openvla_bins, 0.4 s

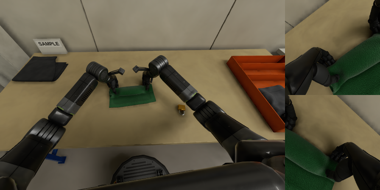R 21 -57 735, -8 75 65, -22 -65 73, 36, tips 15 21 124, 21 72 126, 4 74 126, -12 73 122, -28 75 109. L -165 -33 721, 13 73 67, 5 67 -74, 35, tips 15 -22 124, 21 -72 125, 4 -73 125, -13 -73 122, -28 -75 109. Base. Head -8 52. Camera 586, 0 -59 -81

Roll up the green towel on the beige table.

128 130 129 128 128 128 96 128 128 128 128 129 127 128 127 127 128 128 128 128 128 128 128 129 129 128 128 128 96 128 128 128 128 128 128 128 128 128 128 128 128 128 128 128 128 128 128 128 128
